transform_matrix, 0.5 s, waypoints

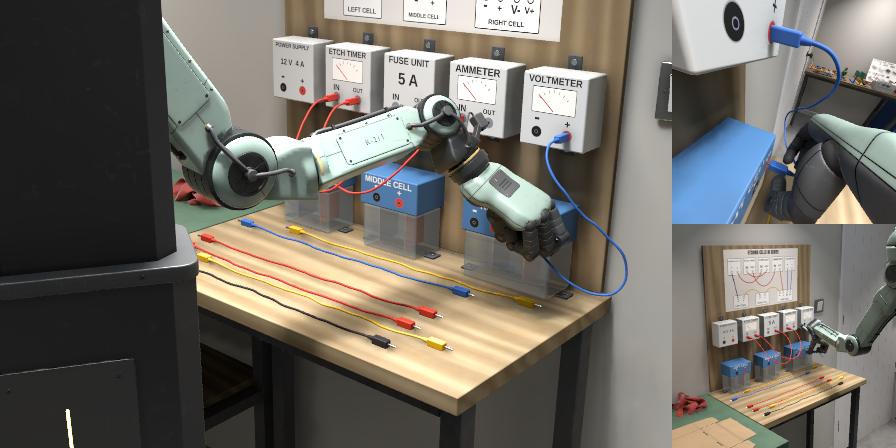R 220 -691 91, 20 -32 -92, -85 -53 0, 13, tips 27 32 129, 24 75 131, 8 53 93, -13 48 79. Base. Camera -955 -40 592, 91 -26 -33, -27 -96 0
matrix: 0.489 -0.848 0.204 0.220 -0.784 -0.530 -0.323 -0.691 0.382 -0.002 -0.924 0.091; gripper: 0.013; thumb: 0.027 0.032 0.129; index: 0.024 0.075 0.131; middle: 0.008 0.053 0.093; ring: -0.013 0.048 0.079
base: 0.000 0.000 0.000

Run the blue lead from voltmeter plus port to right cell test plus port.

matrix: 0.493 -0.847 0.199 0.210 -0.785 -0.532 -0.318 -0.680 0.375 0.000 -0.927 0.087; gripper: 0.007; thumb: 0.022 0.038 0.129; index: 0.024 0.074 0.130; middle: 0.008 0.052 0.091; ring: -0.013 0.049 0.079
base: 0.000 0.000 -0.001
